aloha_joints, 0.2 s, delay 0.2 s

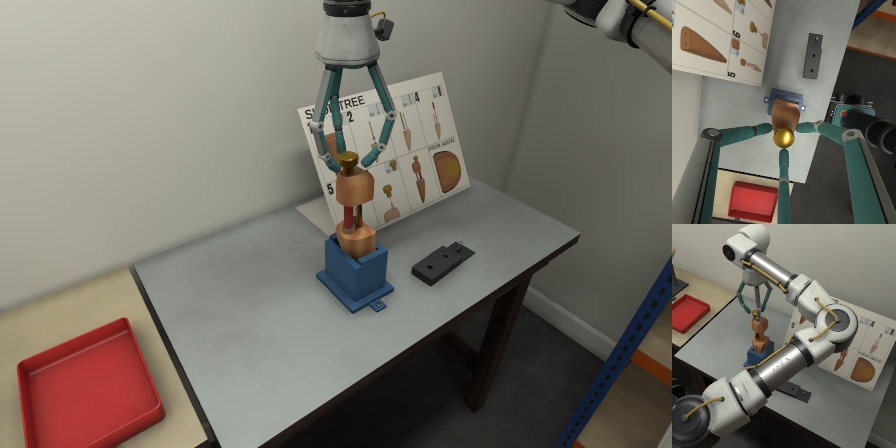R joints 114 36 -86 111 109 -99 -81, 541 -90 278, -1 -1 -100, -92 38 0, 41, tips 0 -27 200, 23 13 199, -23 13 199. Torso joints 276. Base. Camera 112 298 577, 61 -52 -59, -65 -76 -1
[1.987, 0.624, -1.501, 1.929, 1.905, -1.733, -1.414, 0.23, 0.000, -0.027, 0.200, 0.023, 0.013, 0.199, -0.023, 0.013, 0.199, 0.276, 0.000, 0.000, 0.000]

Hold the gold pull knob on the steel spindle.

[1.903, 0.619, -1.403, 1.932, 1.862, -1.799, -2.445, 0.22, 0.000, -0.024, 0.200, 0.021, 0.012, 0.199, -0.021, 0.012, 0.199, 0.278, 0.000, 0.000, 0.000]
